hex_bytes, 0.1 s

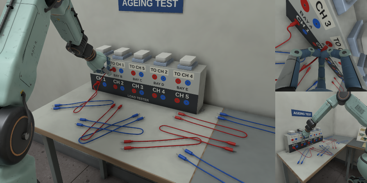R -158 394 1065, 37 72 59, 92 -34 -17, 0, tips 0 -9 133, 5 3 131, -8 6 133. Base. Camera 546, -1 43 90, 100 3 0

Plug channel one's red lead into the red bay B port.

7FA811820800800800FFF800800800800800800800800800800800800
